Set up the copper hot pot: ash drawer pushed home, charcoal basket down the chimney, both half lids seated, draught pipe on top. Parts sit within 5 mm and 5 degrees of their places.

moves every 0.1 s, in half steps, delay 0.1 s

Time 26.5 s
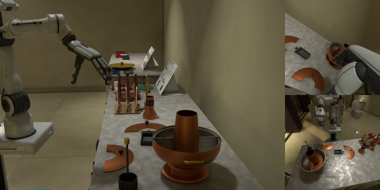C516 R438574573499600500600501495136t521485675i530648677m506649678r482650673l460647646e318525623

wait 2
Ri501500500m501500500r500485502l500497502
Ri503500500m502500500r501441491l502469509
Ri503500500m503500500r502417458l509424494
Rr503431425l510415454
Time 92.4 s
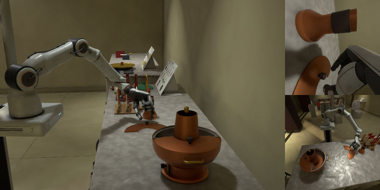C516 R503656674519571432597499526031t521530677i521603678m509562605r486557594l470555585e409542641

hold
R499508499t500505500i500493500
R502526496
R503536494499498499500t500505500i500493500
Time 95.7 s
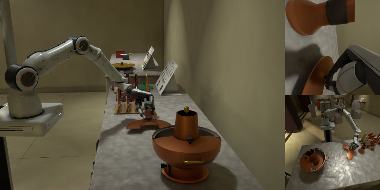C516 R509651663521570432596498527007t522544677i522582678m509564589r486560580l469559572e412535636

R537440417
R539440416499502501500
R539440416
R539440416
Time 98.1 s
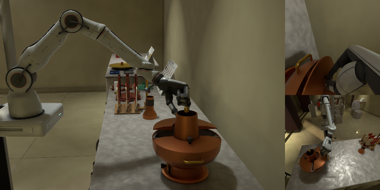C516 R545615566518570431597498524007t522544677i522582678m509564589r486560580l469559572e418506585

hold
R497500500
hold
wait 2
R498504483506500500500
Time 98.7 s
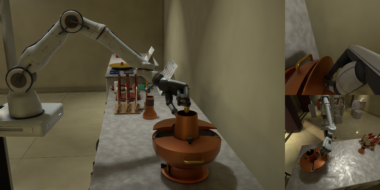C516 R545615566518570431597498524007t522544677i522582678m509564589r486560580l469559572e418506585

R498512472508500500500
R498518469508500500500
R498518477507500499500
R498516483
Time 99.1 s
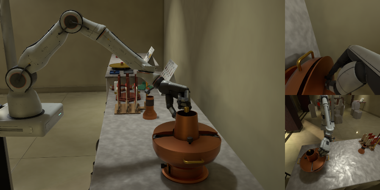C516 R545619560518574435597497523007t521544677i522582678m509564589r486560580l469559572e419507582

R499512490499500499500
R499508493496500498500
R499504496494500500500
R497504497494500500500
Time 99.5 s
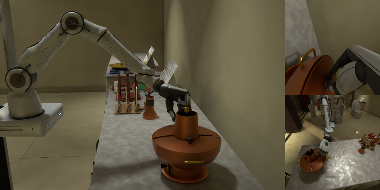C516 R545622559518573434597498524007t521544677i522582678m509564589r486560580l469559572e421508581

R497502500
R497502503497500500500
R497502503494500500500
R499504501
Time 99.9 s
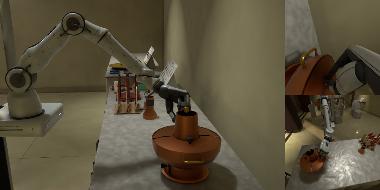C516 R545623559518570431597498524007t522544677i522582678m509564589r486560580l469559572e421509582

R499502501497500500500
hold
R497500500
hold
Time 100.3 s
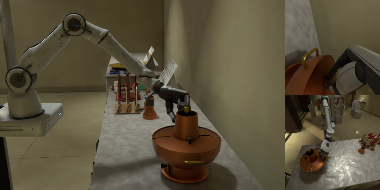C516 R545624559518569430597498524008t521544676i522582679m509564589r486560580l469559572e422510583

hold
Rt501513496i502487496
Rt501500500i500499500
Rt500499500i500501500
Rt500499500i500501500
R497498497t500498500i500502500
R499492499t500498500
R499470499t500492500i499511499m500499506r500499502l501498504
R497450506t500488500i499517499r500497509l500498504
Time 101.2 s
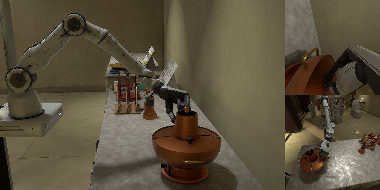C516 R545623559518569430597499524013t521540677i522585679m509564589r486560580l469559572e421509583

R491456537506504500500t500485500i499519499m499499511l501497508
R483476572510506502500t500484500i499517500r500499504l500499505
R481490593511508503500t500483500i500516500m500500508r500500503l501500504
R478496599513508505500t500484500i500515500m500500503r500500503l501500502
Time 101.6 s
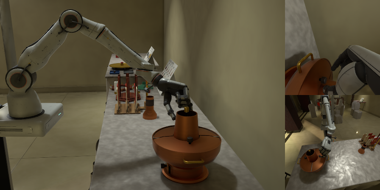C516 R543616567517572433598498522038t521524677i521606678m509562600r486558588l469556580e417506585

R477500600513506505500t500491500m500500503l501500502
R477500600513506502500t500497500r500500503l500500502
R475500601513506502500t500501500r500500503l500500502
R475502598514506503500m500500501
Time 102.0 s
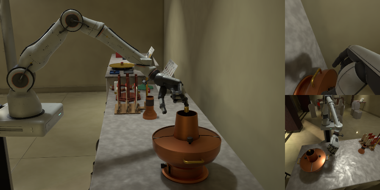C516 R538616593511579440599498516060t521510677i521621678m509562605r486557592l469556583e415506595

R477502597516504502500l501499501
R477502597514502500500l501499501
R474504597514502500500
R472506596516502499500
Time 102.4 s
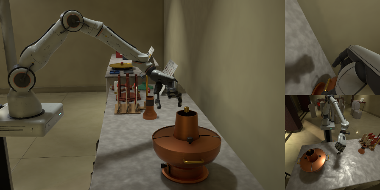C516 R532617615509585448599497513059t521511677i521621678m509562606r486557594l470555584e413507603

R474506597517500500500
R474506597517500500500
R475506593517500500500
R477504594517502500500
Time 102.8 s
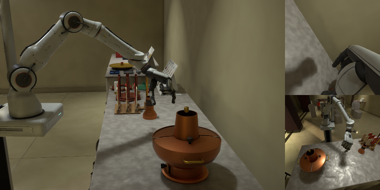C516 R526619638509590458599496511059t521511677i521621678m509562606r486557594l470555585e411508610

R478504596518502502500
R478504599518502502500
R480504597518504502500
R478504596517504503500
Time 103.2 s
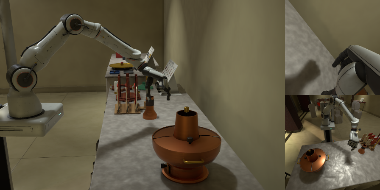C516 R522621658507595468599495509059t521511677i521621678m509562606r486557594l470555585e410511615

R480504597517504503500
R480504597517504500500
R480504594517506500500
R481504596518506502500
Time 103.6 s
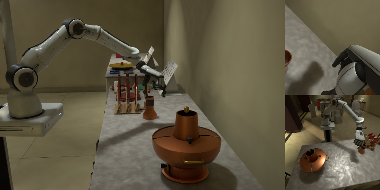C516 R517623680504598479600497505059t521511677i521621678m509562606r486557594l470555585e410517623

R481504599517506503500
R481504596517506503500
R481506596518506502500
R483508586517504500500
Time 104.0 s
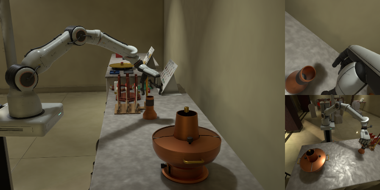C516 R512624703501600491600499499059t521511677i521621678m509562606r486557594l470555585e410527632

R487516559511502500500
R494522528506502500500
R498514507
hold
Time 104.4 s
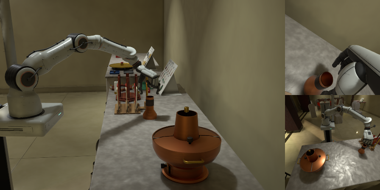C516 R510629717500600499600500496059t521511677i521621678m509562606r486557594l470555585e411537638

R497496497
hold
R497502497t500502500i500497500
R500512494501502499500t500504500i500495500
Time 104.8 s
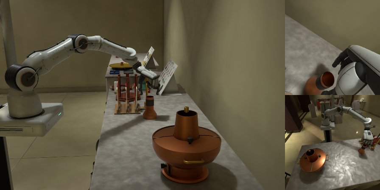C516 R510629717500600499600500496059t521511677i521621678m509562606r486557594l470555585e411536638

R500528492i500495500
R500540492t500504500i500495500
R500542494500500497500t500504500i500495500
R499534496t500504500i500495500
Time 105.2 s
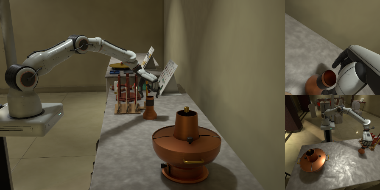C516 R510636716501600500600499495051t521516677i521615678m509562606r486557594l470555585e412539638

R499520499t500504500i500495500
R497508497t500504500i500495500
R497500497t500504500i500495500
Rt500504500i500495500
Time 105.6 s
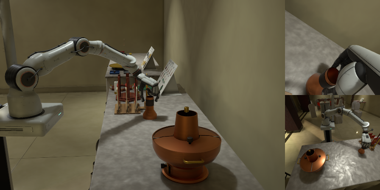C516 R510641716501600500600499495043t521521677i521608678m509562606r486557594l470555585e412540639

Rt500505500i500495500
Rt500505500i500495500
Rt500505500i500495500
Rt500505500i500495500
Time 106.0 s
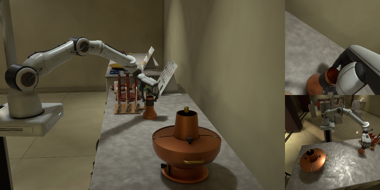C516 R510641716502600500600498495036t521526677i521603678m509562605r486557594l470555585e412540639

Rt500505500i499500500
Rt501506499i501494499m500500499
Rt502516497i502484497m500500496r500500496l500501497
R499498499t502525494i503474493m500499495l501500496
Rt502527494i503472493m500500495r500500496l501501496
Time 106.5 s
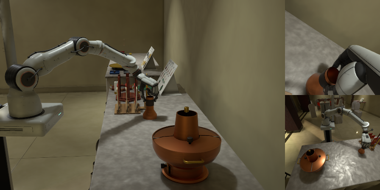C516 R510641716502600500600498495031t521530677i522601678m509562603r486557592l470556583e412540639

Rt502528493i503471492m500500495r500500496l501501496
Rm500500496r500500496
Rm500500496r500501496l500501497
Rm500500496r500501496l500501497
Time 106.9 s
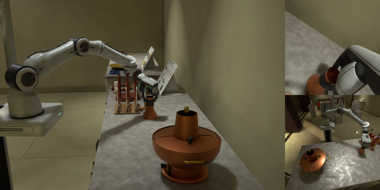C516 R510641716502600500600498495029t521530676i520600678m509562596r486557586l470557578e412540639

R497496497m500500496r500501496l500501497
R497494497m500500496r499501496l500501497
hold
Rm500501497r499502498l500501498
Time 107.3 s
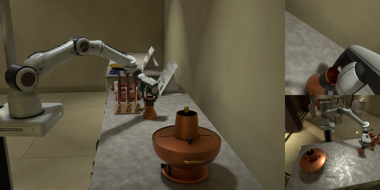C516 R510641716502600500600498495030t521530676i520600678m509562592r486559582l469559574e412540639

hold
Rm500502498r500502498
R499484490
R499462479
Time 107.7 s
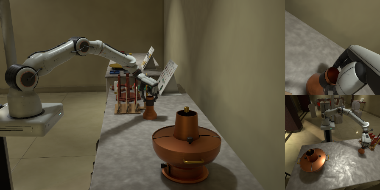C516 R510640715502600500600498495031t521530676i520600678m509564589r486561580l469559572e412539638

R502446456
R504440427
R506444405
R506444403
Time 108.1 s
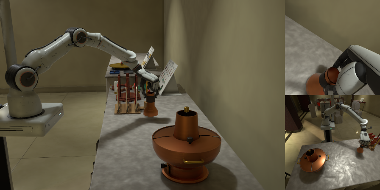C516 R512630704502600500600498496031t521530676i520600678m509564588r486561580l469559572e410528632

R506444403
R508442401
R509444403499498501500
R511444404
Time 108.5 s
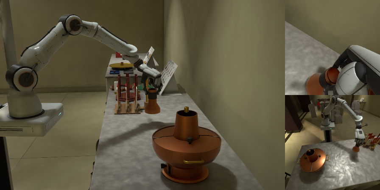C516 R514617680502600500600498496031t521530676i520600678m509564588r486561580l469559572e407508616

R511444404
R509442403
R509442403
R511442404t501528493
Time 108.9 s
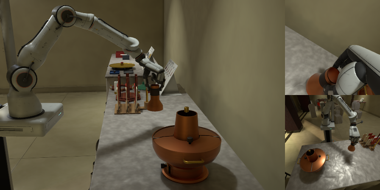C516 R517605659502600500600498497031t521530676i520600678m509564588r486561580l469559572e402499604

R512444405
R513444404
R513444404
R515446403499498501500
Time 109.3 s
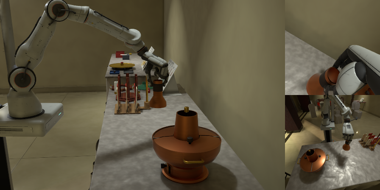C516 R521593638502600500600498497031t520530676i520600678m509564588r486561580l469559572e397493594

R515444403
R515446403
R516448401
R516450401499498499500
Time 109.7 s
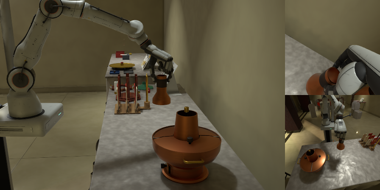C516 R525582617501600500600499498031t520530676i520600678m509564588r486561580l469559572e395490586

R516450401
R518452400
R521454400
R521458400500498500500
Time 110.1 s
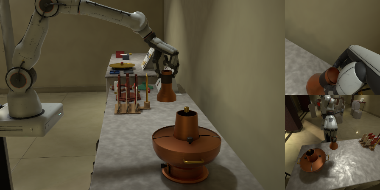C516 R530572595501600500600499499031t520530676i520600678m509564588r486561580l469559572e394489579

R521458400
R521460397
R521462397499498499500
R522466396
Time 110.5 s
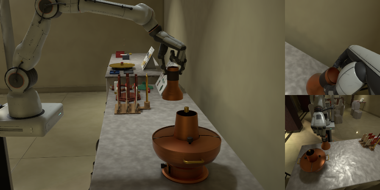C516 R535565576501600500600499500031t519530676i520600678m509564588r486561580l469559572e397490575

R523470397499498499500
R523472397
R523476397499498499500
R525480399
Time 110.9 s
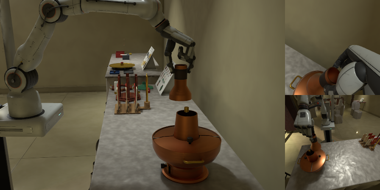C516 R541559553501600500600499502031t519530676i520600678m509564588r486561580l469559572e404495567

R520490414500498500500
R513506444
R506510472
R500504492
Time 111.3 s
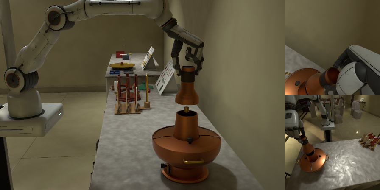C516 R546559537501600500600499504031t519530676i520600678m509564588r486561580l469559572e413503559

R497496500499500499500
hold
hold
R497498500
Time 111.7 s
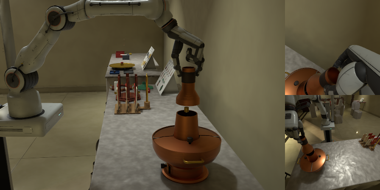C516 R546559536501600500600499504031t519530676i520600678m509564588r486561580l469559572e413503559

hold
R497498503
hold
hold
R497498500t504528494
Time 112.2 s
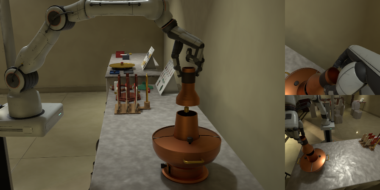C516 R546559537501600500600499504031t519530676i520600678m509564588r486561580l469559572e412503559

hold
R497500500
R496514501503500500500
R496532501
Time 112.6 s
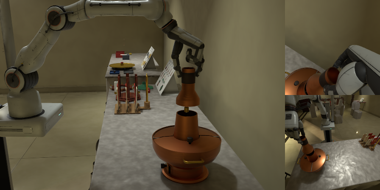C516 R546560537501600500600499504031t520530677i520600678m509564588r486561580l469559572e412503559

R497542500503500500500
R497542503
R497540503501500501500
R497534500
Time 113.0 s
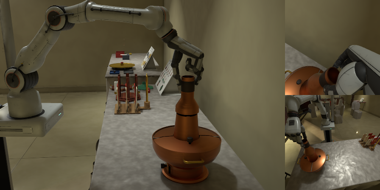C516 R546570537500600502600499504031t520530677i520600678m509564588r486561580l469559572e412503559

R497526500
R497516500
R497508500
R497506500
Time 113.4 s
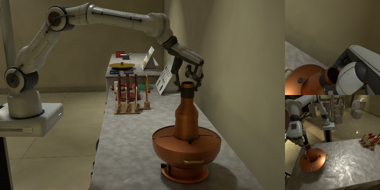C516 R546575537500600502600500504031t520530677i520600678m509564588r486561580l469559572e413503558

R497504500
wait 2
Rt501514497i502486497
R497500500500498500500t500501500i500499500
Rt500499500i500501500
R497500500500500500500t500499500i500501500
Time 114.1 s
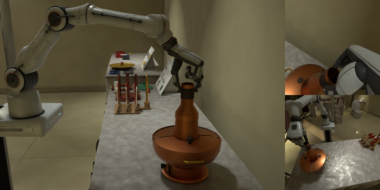C516 R546576537500600502600500504032t520529677i520601678m509564588r486561580l469559572e413503558

Rt500498500i500501500
R499494501t500498500i500502500
R499474501t501492500i501509500m500498506r500500504l501498503
R496452501t501489500i501514500m500497510r500498505l501496505
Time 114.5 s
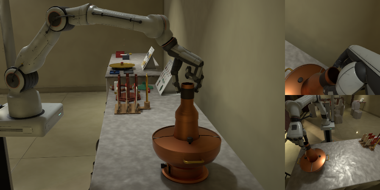C516 R546576537500600502600500504036t520527677i520603678m509564588r486561580l469559572e413503558

R490430507499502499500t501485500i501517500m500499512r500497510l501497507
R480424519m500500509
R459444542i500506500m500501506r500500505
R442472558m500500504r500500503l500500502
